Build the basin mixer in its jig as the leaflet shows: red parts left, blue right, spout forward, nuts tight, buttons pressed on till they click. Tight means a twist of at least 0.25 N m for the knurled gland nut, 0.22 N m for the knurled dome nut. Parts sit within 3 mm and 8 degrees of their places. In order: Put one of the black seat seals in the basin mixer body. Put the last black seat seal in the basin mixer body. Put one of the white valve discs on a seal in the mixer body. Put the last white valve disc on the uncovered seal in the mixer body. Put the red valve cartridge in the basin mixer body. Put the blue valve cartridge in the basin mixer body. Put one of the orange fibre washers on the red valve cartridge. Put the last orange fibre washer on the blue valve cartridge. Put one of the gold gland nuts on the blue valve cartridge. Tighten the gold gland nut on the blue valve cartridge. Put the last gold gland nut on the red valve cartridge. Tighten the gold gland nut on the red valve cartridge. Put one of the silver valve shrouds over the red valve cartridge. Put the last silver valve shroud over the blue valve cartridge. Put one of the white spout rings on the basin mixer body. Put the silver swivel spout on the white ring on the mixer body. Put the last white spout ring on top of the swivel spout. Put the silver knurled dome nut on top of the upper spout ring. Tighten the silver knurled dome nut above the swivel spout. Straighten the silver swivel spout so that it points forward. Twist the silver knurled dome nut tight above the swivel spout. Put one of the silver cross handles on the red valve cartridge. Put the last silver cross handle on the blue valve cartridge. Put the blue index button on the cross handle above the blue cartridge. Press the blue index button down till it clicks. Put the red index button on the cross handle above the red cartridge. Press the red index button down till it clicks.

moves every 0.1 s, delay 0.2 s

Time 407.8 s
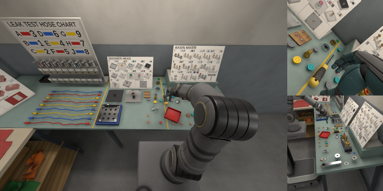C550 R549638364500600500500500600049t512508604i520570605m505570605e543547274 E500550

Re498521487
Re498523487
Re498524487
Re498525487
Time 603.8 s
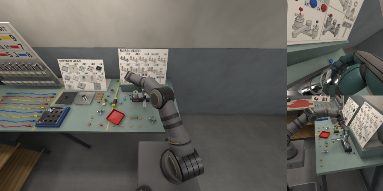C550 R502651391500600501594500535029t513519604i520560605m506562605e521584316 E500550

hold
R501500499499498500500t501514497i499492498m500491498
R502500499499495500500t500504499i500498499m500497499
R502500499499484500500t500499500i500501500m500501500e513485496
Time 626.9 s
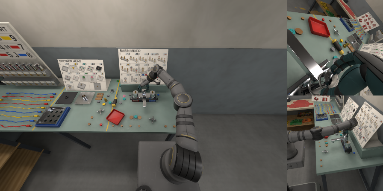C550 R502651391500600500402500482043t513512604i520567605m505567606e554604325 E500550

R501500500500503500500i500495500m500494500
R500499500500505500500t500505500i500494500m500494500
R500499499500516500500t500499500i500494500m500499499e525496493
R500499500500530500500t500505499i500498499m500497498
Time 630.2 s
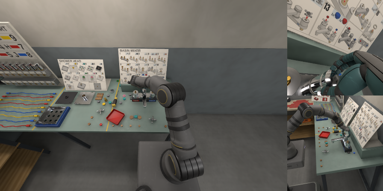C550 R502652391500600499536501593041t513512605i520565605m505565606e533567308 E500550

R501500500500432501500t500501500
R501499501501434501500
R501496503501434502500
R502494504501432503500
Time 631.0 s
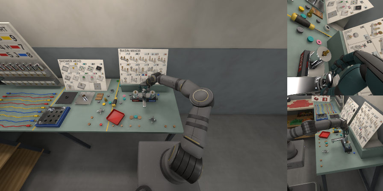C550 R501651391502600500411502545043t513512605i520566605m505567606e567594319 E500550

R501502498498460501500
hold
R501500498499491500500
hold
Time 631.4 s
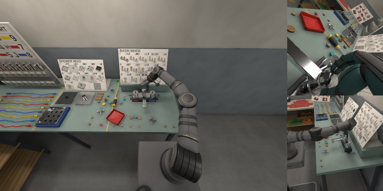C550 R502651391500600501401500486043t513512605i520566605m505567606e554604325 E500550

R501500499
hold
Rt500504500i500496500m500495500
R500500500500501500500t500505500i500495500m500494500
R500500500500502500500t500505500i500495500m500494500
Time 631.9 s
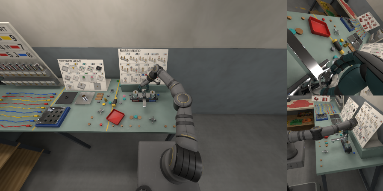C550 R502652391500600500402500482042t513512605i520566605m505567606e553604325 E500550

R500499500500503500500t500505500i500495500m500494500
R501499499500507500500t500499500i500495500m500494500
R501499499500518500500t500502499i500499500m500498499e527496493
R501499500500533500500t501513498i499496499m500495498
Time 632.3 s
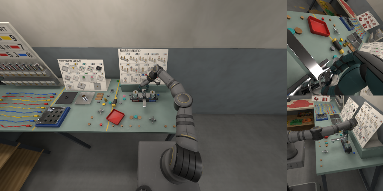C550 R502652391500600500401500484033t513515605i520561606m505561606e555604325 E500550

R502499500500550500500t502522495i499493498m500491496
R501499500500562501500t502525493i498490497m500488495
R500500499500568501500t501523493
R500501498500569501500t501524493i498489497m499487496
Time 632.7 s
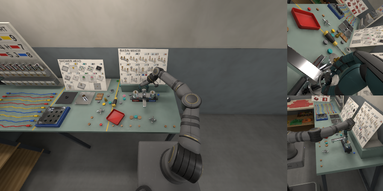C550 R502652391502600500403502524030t514517605i520560605m506560605e567596319 E500550

R501501498500568501500
R501501498501567501500e425432475
R502500499501568501500
R502499500501569500500
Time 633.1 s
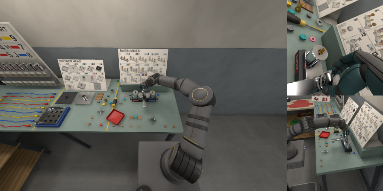C550 R501652391501600499448502585029t511518604i520559605m505561605e555571311 E500550

R502498500501571500500t505522494i499488498m500485495
R502498500501572499500
R501499500501572498500
R500499499501570498500
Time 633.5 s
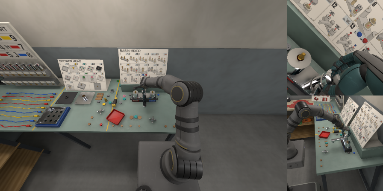C550 R502652391499600499523502597030t513518604i520560605m505561606e534567308 E500550

R500499498500562498500
R500499498500551499500
R500499498499533499500
hold
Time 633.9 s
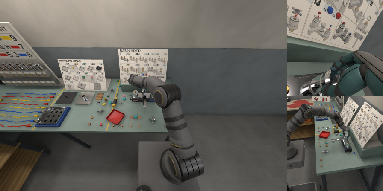C550 R502652391499600500584500554029t514517605i520559606m505560605e522579314 E500550

hold
R500499498500502500500
Rt501524493m500488496
hold
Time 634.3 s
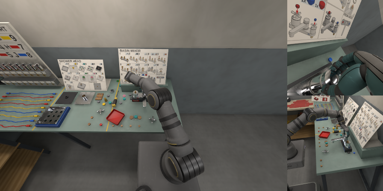C550 R502652391500600500594500534029t514517605i520559606m505560605e519583316 E500550

hold
R500499498499499500500t500512498i499494499m500493498
R500499499499495500500t500499500i500499500m499500500
R500499499500484500500i500501500m500501500e511485495
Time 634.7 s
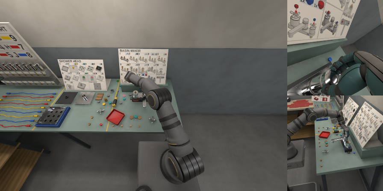C550 R502652391500600500594500534030t514517605i520559606m506560606e519583316 E500550

R500499499500470500500t500499500i500501500m500501500
R500499499500453500500t500498500i500502500m500502500
R500499499500441500500t500497500i500502500m500502500
R501500499499433500500t499495499i500506499m500505499
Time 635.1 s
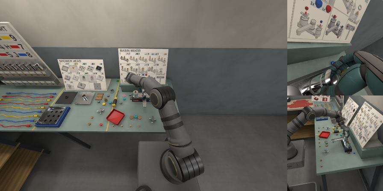C550 R502651391500600500576500565036t515514605i521562606m505563606e524576313 E500550

R501500498499430501500t499497499i499505499
R501500498499429501500t499499500i499503500e548482490
R501500499500430501500m500501500
R500500500500432501500
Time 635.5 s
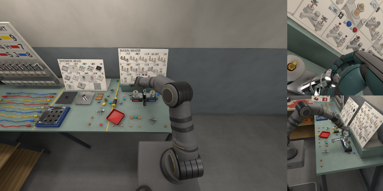C550 R502652391500600499516501599043t514511604i520567605m505567605e536565307 E500550

R500499501501434501500
R501496503501434502500
R503494504501432503500t499500500m500499500
R504494504500430503500
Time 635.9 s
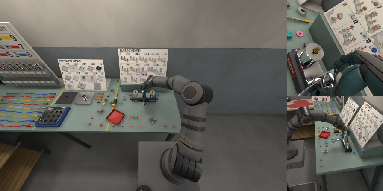C550 R501653390503600499443503582043t513512605i520567606m505567605e559574312 E500550

R504496503500429503500
R503499501499434503500
R502501499499444502500
R501502498498461501500
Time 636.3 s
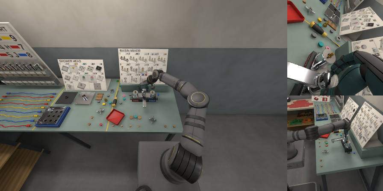C550 R502651392501600501400501509043t513512604i520567606m505566605e564598321 E500550

R500501497499478501500
R500501498
hold
hold
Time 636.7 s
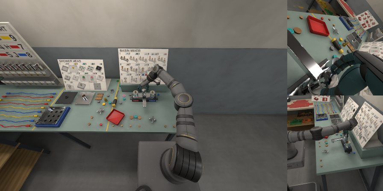C550 R502651391500600501402500482043t513512604i520567606m505566605e554604325 E500550

hold
R501500500499501500500t500504500i500496500m500496500
R501500500500502500500t500505500i500495500m500495500
R501500499500503500500t500505500i500494500m500495500
R501499499500506500500t500505500i500494500m500495500
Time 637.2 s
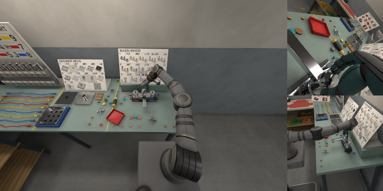C550 R502652391500600500402500483037t513514605i520564606m505563605e553604325 E500550

R501499499500516500500t500499500i500493500m500495500e524495494
R501499500500529500500t501505499i500497499m500498499
R501499500500546500500t502514497i499494498m500495498
R501499500500559500500t503523494i499491497m500492497e538458475
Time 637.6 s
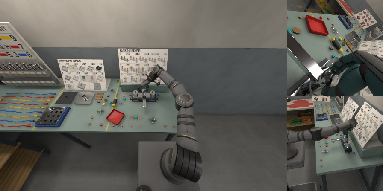C550 R502652391500600500400500493033t512514605i520560606m505560606e560602323 E500550

R500499499500567500500t503524494i499489497m500491497
R500500498500570501500t503524494i498487497m500489497
R500501497501569501500
R500501498501567501500t505524493i498488497
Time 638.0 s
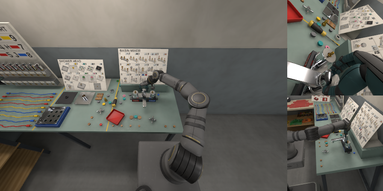C550 R502652391502600499417502556030t511517604i521559605m506559605e567585315 E500550

R501499498501567501500t507523493e419449477
R501498499501569501500
R501498500501571500500t509522494i498487497m499487496
R500498500501572499500
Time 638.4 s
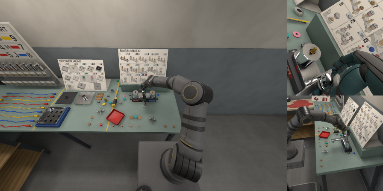C550 R502652391500600498479502598029t510519604i520560605m506561605e543566308 E500550

R500498500501572499500
R499499500501571498500
R499499499500564498500
R499499499500554499500t502523493m500491496
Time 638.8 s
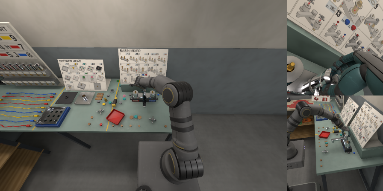C550 R503652391499600500565501576030t514517604i520560605m505559605e527571311 E500550

R499499499500537499500
hold
hold
hold
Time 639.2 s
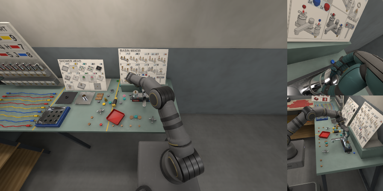C550 R502652391500600500593500537030t513517604i520560605m505559605e520583315 E500550

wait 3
R500498499
hold
R500498500
hold
hold
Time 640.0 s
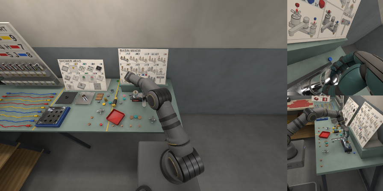C550 R502652391500600500594500534030t513518604i520560606m505560605e519583315 E500550

hold
Rt502514497i499491498m500493498
R500498500500496500500t500502500i500499500m500499500
R500498500500485500500t500499500i500501500m500501500e511484494
R500498500500470500500t500499500i500501500m500501500
R500498500500453500500t500498500i500501500m500502500
R500499500500441501500t500498500i500502500m500502500
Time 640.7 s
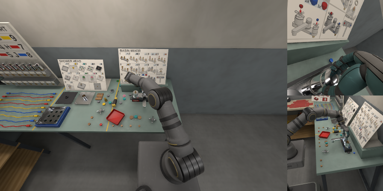C550 R502652391500600500588500547034t513516604i520563606m505562605e521579314 E500550

R501499499499433501500t500495500i500505500m500505500
R501499498499430500500t500496500e543471483
R502500498500430500500t500498500i500502500m501502500
R501501498500431501500
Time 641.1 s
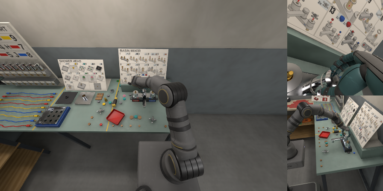C550 R502652391500600499536501593042t512512604i520567606m505567606e532567308 E500550

R501501499500432501500
R501499501500434501500
R502496503501434502500i500500499
R503494504501432503500
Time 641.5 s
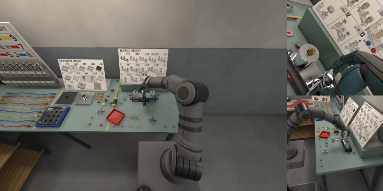C550 R501653390502600498459503591043t512512604i520567606m506567606e552569310 E500550

R504494504500430503500
R504496503499429503500
R503500501499435503500
R502502499499444502500
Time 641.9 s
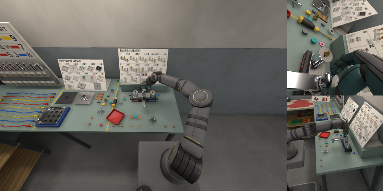C550 R501651391502600501407502535042t512512604i520567605m506567606e567594319 E500550

R501502498499461502500
R501501497499478501500
hold
hold
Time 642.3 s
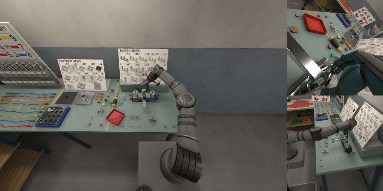C550 R502651391500600501401500484043t512512604i520567605m506567606e555604325 E500550

hold
R500500500
hold
hold
R501500500500501500500t500504500i500496500m500496499
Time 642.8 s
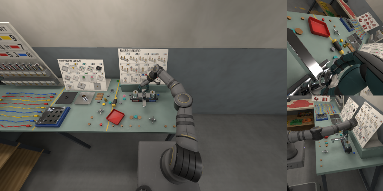C550 R502651391500600500402500482043t512512604i520567605m506567606e554604325 E500550

R501500500500502500500t500505500i500495500m500494499
R501500500500503500500t500505500m500495500
R500499500500505500500t500499500i500496500m500496500
R500499500500516500500t500499500i500496500m500501500e522496495
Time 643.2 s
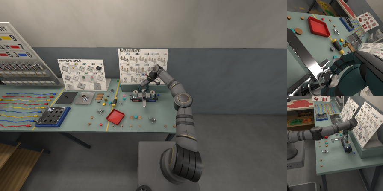C550 R502652391500600500401500483036t513515605i520563605m506562605e554604325 E500550

R500499500500529500500i500496500m500501500
R501499500500546500500t501505500i499499500m500498500
R501499499500559500500t501513498i499496499m499494499
R501500498500567500500t502521495i499492498m499490497
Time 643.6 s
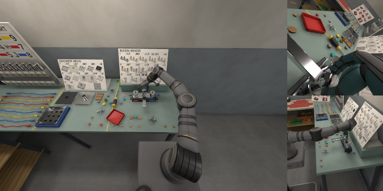C550 R502652391501600500400501504035t512513605i521560605m506562605e564601322 E500550

R500501497500570501500t503523494i499489497m499490496e485423472
R500501497500568501500
R500501497501566501500t505523494i498488497m500489497
R500499498501567501500
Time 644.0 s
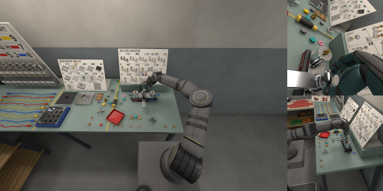C550 R502652391502600499430502571030t510517604i520559605m505559604e562578313 E500550

R501498499501569501500t508521495m500487497e424472483
R500498500502571500500
R500498500502572499500
R499498500501572498500
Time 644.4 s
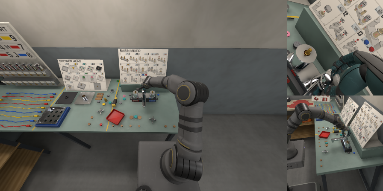C550 R502652391499600498499502600029t510519604i520561605m505560605e538565307 E500550

R499499500501571499500
R498499499500564499500t503522494i498487497m500489496
R498499499500554499500
R498499499500537499500
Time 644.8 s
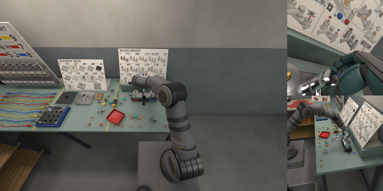C550 R503652391499600500572501569029t512517605i520559605m504558605e524574312 E500550

hold
hold
hold
hold
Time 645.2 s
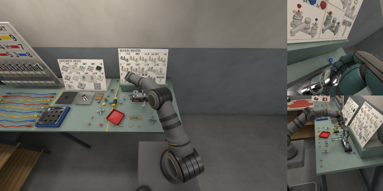C550 R502652391500600500594500535029t510517604i520560605m504559605e519583315 E500550

Rt505519495i499489497m500490496
Rt502508499i500495499m500496499
Rt500499500i500501500m500501500
R499499499t500499500
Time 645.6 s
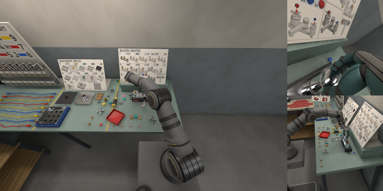C550 R502652391500600500594500534030t511517604i520560605m504559605e519583315 E500550

Rt500498500i499501500m500501500
R500499499t500498500i499501500m500501500
Rt500495500i499504500m500504500
Rt501496500i500505500m500505500
Rt502497500i500505500
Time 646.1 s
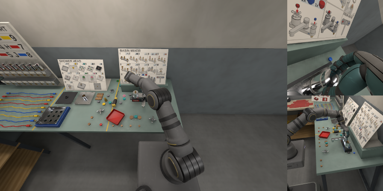C550 R502652391500600500594500534036t510515604i520563605m504563606e519583315 E500550

Rt502499500i500501500m501502500
Rt501500500
hold
R501499501500498500500e504500502
R501499501500486500500
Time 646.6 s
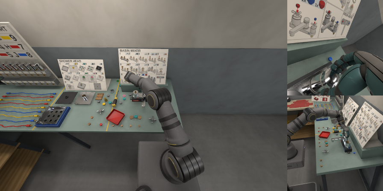C550 R502652391500600500594500534043t512512604i520567605m505567606e519583315 E500550

R501500501500471500500
R500499500500454500500
R501499499500441500500
R501499499500433500500
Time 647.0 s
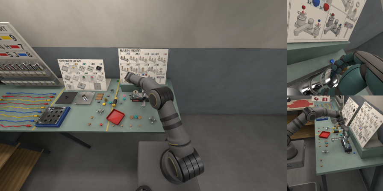C550 R502652391500600500582500558043t512512604i520567605m505567606e523576313 E500550

R501499498500430501500
R500500498499430501500e548482490
R500500498499430501500
R500500499500432501500
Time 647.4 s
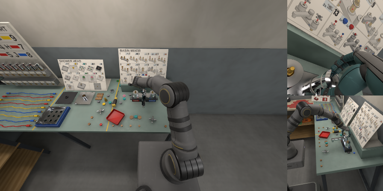C550 R502652391500600500527500596043t512512604i520567605m505567606e535565307 E500550

R501499501501433501500
R501496502501434502500m500499500
R503494503501432503500
R504494503501434503500
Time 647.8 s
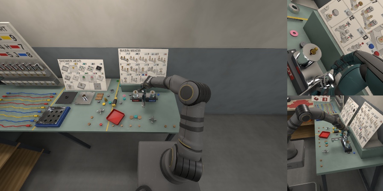C550 R501653390503600498451503587043t512512604i520567605m505567606e559574312 E500550

R505496502500440503500
R503499501499455503500
R502501500499473502500
R501501499
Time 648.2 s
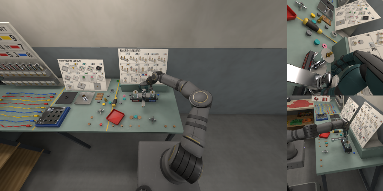C550 R502651391501600501406501533043t512512604i520567605m505567606e567596319 E500550

hold
hold
hold
hold
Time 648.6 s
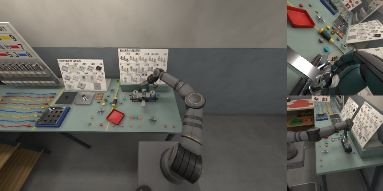C550 R502652391500600500402500517043t512512604i520567605m505567606e566599321 E500550

hold
hold
R501500501
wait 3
R500499500500501500500t501503500i500497500m500496500
R500499500500502500500t501505500i500495500m500494500
R500499500500503500500i500495500m500494500
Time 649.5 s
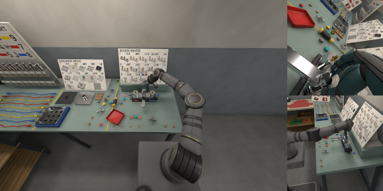C550 R502652391500600500402500518041t512512604i520566605m505566606e565599321 E500550

R501500500500505500500t500505500i500495500m500494500e505500498
R501500500500515500500t500499500i500495500m500499500e510492494
R500500500500527500500i500494500m500499499
R500499499500543500500t501509499i500497499m500494498
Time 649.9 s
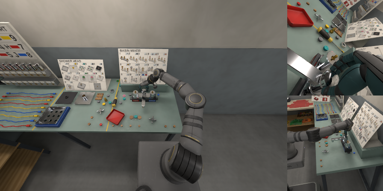C550 R502652391500600500403500524034t512515605i520561606m505561606e567598320 E500550

R500499499500554500500t502519496i499494498m500490497
R501500499500554500500t502525494i499490497m499487496
R501499500501547501500t503523494
R502498500501531501500i499489497m499486495
